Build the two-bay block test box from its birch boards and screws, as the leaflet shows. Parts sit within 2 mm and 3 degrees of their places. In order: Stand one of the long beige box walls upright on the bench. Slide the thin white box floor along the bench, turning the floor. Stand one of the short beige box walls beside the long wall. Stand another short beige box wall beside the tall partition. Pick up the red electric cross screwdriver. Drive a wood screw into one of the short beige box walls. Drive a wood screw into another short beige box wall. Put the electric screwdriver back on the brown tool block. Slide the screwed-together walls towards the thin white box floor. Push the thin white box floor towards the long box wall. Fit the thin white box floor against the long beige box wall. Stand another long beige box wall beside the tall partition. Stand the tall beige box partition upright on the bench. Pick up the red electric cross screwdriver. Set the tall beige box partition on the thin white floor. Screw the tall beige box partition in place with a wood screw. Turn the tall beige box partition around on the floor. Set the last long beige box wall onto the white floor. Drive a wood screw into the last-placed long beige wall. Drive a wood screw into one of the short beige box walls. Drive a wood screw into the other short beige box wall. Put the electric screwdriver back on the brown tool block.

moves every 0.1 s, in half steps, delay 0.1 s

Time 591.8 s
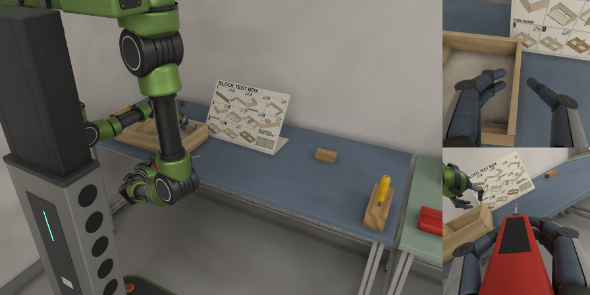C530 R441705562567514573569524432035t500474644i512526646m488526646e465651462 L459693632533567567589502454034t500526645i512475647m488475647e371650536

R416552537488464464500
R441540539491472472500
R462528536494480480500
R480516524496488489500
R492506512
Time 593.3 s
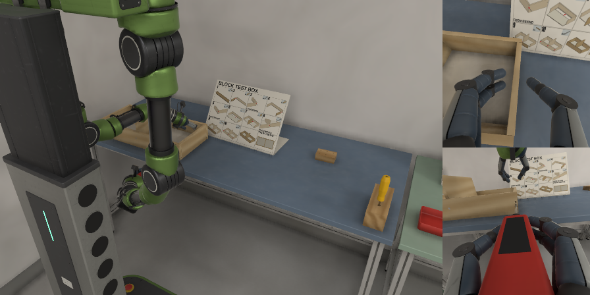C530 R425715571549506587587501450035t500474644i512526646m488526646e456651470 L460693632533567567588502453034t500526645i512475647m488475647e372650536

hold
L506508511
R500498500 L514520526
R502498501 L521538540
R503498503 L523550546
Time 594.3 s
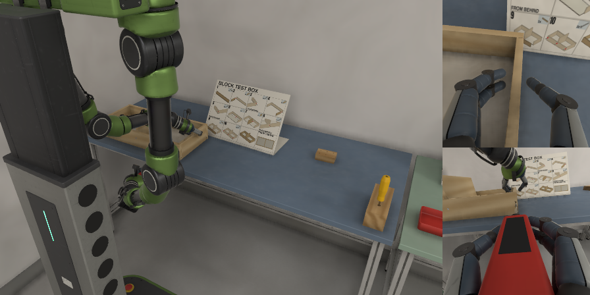C530 R426715572550506587587501450035t500474644i512526646m488526646e456651470 L465710643534567566588502453034t500526645i512475647m488475647e381646549

R503496503 L499544497
R503496503 L499532497
R503498503 L499522497
R501498503 L499514497
L499512497
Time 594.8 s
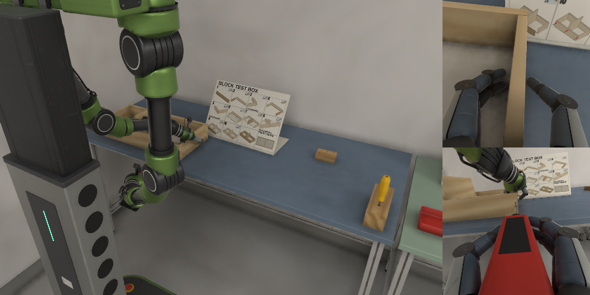C530 R426714573549506587587501450035t500474644i512526646m488526646e456651470 L465718643534567566588502453034t500526645i512475647m488475647e383644552

L499512497
R502498501
R502498501499498502500 Lt500496500i500505500m500505500
hold
Li500505500m500505500
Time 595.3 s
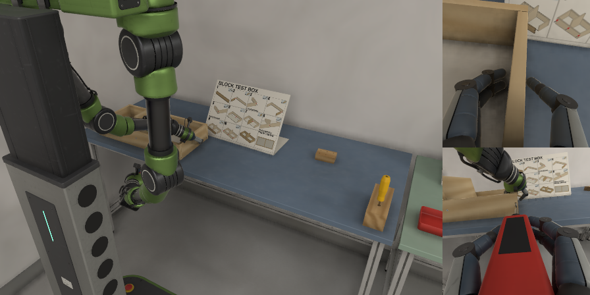C530 R426714573549506587587501451035t500474644i512526646m488526646e456651470 L465718643533569565588502453030t500524645i512477647m488477647e384644553

R500500500500500500500 Lt500496500i500505500m500505500
Li500505500m500505500
Lt500496501i500505500m500505500
Lt500496501i500505500m500505500
Lt500496500i500505500m500505500
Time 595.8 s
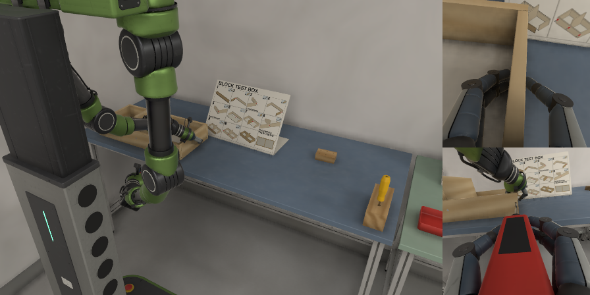C530 R426714573549506587587501451035t500474644i512526646m488526646e456651470 L465719643533569565588502453017t500518646i512484647m488485647e384644553

Lt500494500i500505500m500501500
Lt500494500i500500499
L499508497t500493497i500507497m500507497
Lt500478488i500519491m500520491
Lt500466477i500530484m500531484
Lt500463473i500533481m500533481
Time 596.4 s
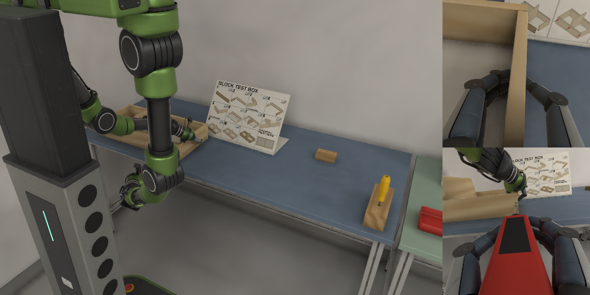C530 R426714574549506587587501451035t500474644i512526646m488526646e456651470 L465719643533569565588502453009t500513645i512487646m488487646e384644553

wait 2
Lt500464474
R499498502
R501498503
hold
R503498503
R504498506
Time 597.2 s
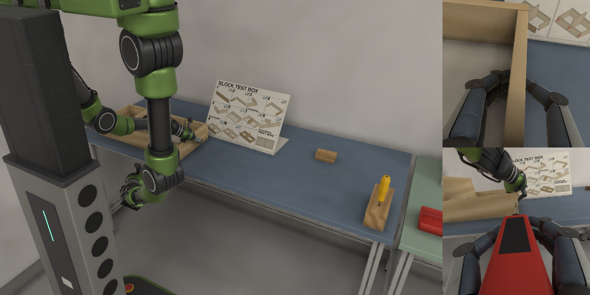C530 R427714574549506587587501451035t500474644i512526646m488526646e456651470 L465719643533569564588502453008t500513644i512487646m488487646e384644553

R503498508
R503498508
R505498509
R505500509
R507500510
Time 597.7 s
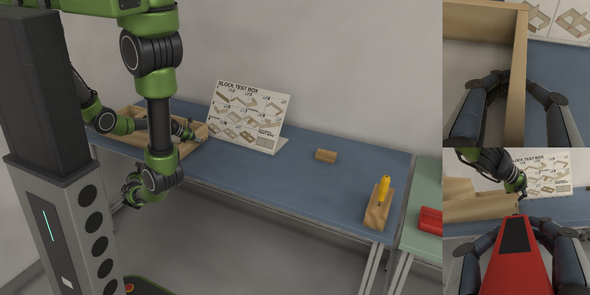C530 R428714576549506587587501451035t500474644i512526646m488526646e455651471 L465719643533569564588502453008t500513644i512487646m488487646e384644553

R505500509
R507498510
R505498509
R505498509
R503500508
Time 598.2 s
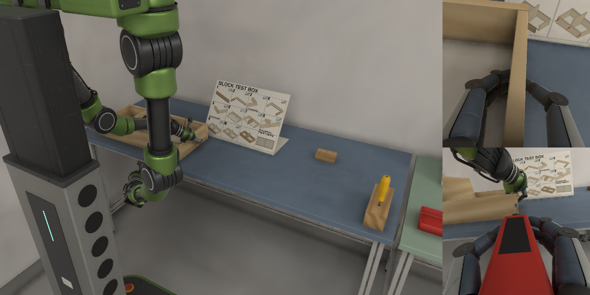C530 R429714578549506587587501451035t500474644i512526646m488526646e455651472 L465719643533569564588502453008t500513644i512487646m488487646e384644553

R504500506
R504498506
hold
R504498506
hold
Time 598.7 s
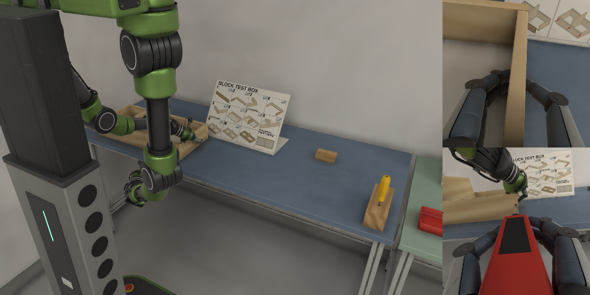C530 R429714579549506587587501451035t500474644i512526646m488526646e455651472 L465719643533569565588502453008t500513644i512487646m488487646e384644553

hold
hold
hold
hold
hold
